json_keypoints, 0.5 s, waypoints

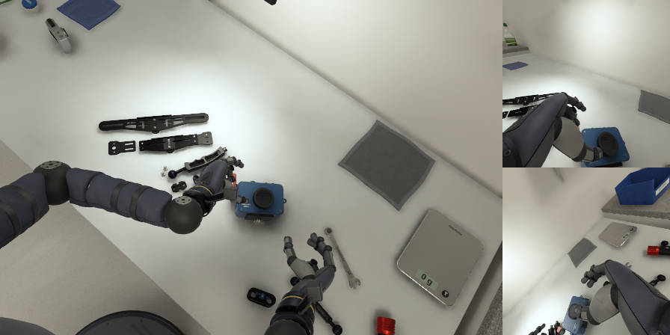R 545 -166 260, 53 74 -41, 69 -66 -31, 41, tips 15 19 125, 24 75 126, 7 74 125, -10 40 66, -21 39 60. L 604 32 161, 52 -41 -75, -67 -74 -6, 52, tips 15 -1 124, 15 -93 126, 6 -44 74, -10 -40 66, -22 -39 59. Camera 278 -169 1019, 39 22 -90, 63 -77 8
{"right": {"points": [481.1, -254.9, 308.6, 524.0, -145.7, 269.1, 565.7, -185.7, 250.5], "thumb": [14.5, 18.8, 124.6], "index": [23.9, 74.6, 125.6], "middle": [6.5, 74.5, 125.1], "ring": [-10.1, 39.8, 66.2], "little": [-21.2, 39.1, 59.6]}, "left": {"points": [541.7, 80.7, 251.2, 580.0, 5.0, 159.0, 627.9, 58.6, 163.0], "thumb": [14.9, -1.1, 124.4], "index": [15.3, -92.6, 125.7], "middle": [6.3, -43.6, 73.9], "ring": [-9.8, -40.3, 65.9], "little": [-21.7, -39.3, 59.1]}}

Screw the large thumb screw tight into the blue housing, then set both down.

{"right": {"points": [481.0, -254.4, 309.0, 523.9, -145.3, 269.4, 565.7, -185.4, 250.8], "thumb": [14.6, 18.9, 124.7], "index": [23.9, 74.5, 125.6], "ring": [-10.2, 39.8, 66.0], "little": [-20.9, 39.0, 59.7]}, "left": {"points": [504.3, 155.7, 295.6, 542.5, 80.0, 203.4, 590.4, 133.6, 207.3], "thumb": [14.3, -1.1, 124.5], "middle": [6.3, -43.2, 73.4], "ring": [-9.9, -39.9, 66.4], "little": [-21.5, -39.3, 59.2]}}
